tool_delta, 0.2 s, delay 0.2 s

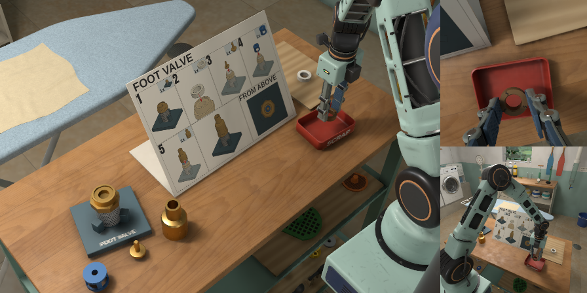R 286 1012 1015, 0 100 0, 75 0 66, 38. Base. Camera 1097, 0 75 66, 100 -1 0

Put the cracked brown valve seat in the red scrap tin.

R501500511500500500462
